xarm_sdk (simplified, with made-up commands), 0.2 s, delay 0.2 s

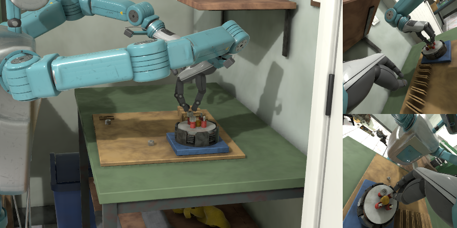R 556 -280 123, 0 1 -100, -80 60 1, 5, tips 15 37 124, 24 57 126, 6 57 125. L 625 -67 175, 14 -21 -97, -53 81 -26, 1, tips 16 -35 124, 16 -59 125, 7 -43 74. Base. Camera -153 -1614 561, 42 86 -29, 90 -44 1
right.set_servo_cartesian([555.9, -280.4, 123.5, 179.3, 0.5, -126.6])
right.set_gripper_position(47)
right.move_thumb(15.2, 36.7, 124.2)
right.move_index(24.0, 57.0, 125.6)
right.move_middle(6.2, 57.0, 124.9)
left.set_servo_cartesian([625.1, -66.6, 174.9, -165.1, 0.1, -146.4])
left.set_gripper_position(8)
left.move_thumb(15.7, -35.0, 124.2)
left.move_index(15.7, -58.6, 125.4)
left.move_middle(6.5, -43.2, 74.5)
base.move(0.0, 0.0, 0.0)

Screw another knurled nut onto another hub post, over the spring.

right.set_servo_cartesian([556.8, -280.7, 114.2, 180.2, 0.3, -127.0])
right.set_gripper_position(48)
right.move_thumb(15.4, 37.2, 124.3)
right.move_index(24.3, 57.2, 125.0)
right.move_middle(6.3, 56.5, 124.7)
left.set_servo_cartesian([625.0, -66.7, 175.2, -165.1, 0.1, -146.4])
left.set_gripper_position(12)
left.move_thumb(15.6, -34.4, 124.3)
left.move_index(15.6, -58.7, 125.4)
left.move_middle(6.8, -43.3, 74.0)
base.move(-0.2, 0.0, 0.0)
